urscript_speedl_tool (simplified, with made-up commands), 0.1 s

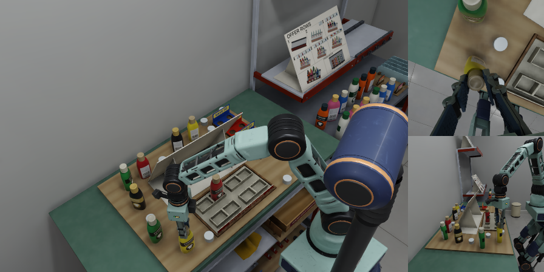R -131 1092 653, 0 100 0, 15 0 99, 29. Base. Camera 1239, -4 70 71, 100 6 0

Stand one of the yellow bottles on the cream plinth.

speedl(in_tool([-0.016, 0.108, -0.088, 0.02, 0.05, 0.00]), a=5)
rq_move(252)
set_base([0.000, 0.000, 0.00])
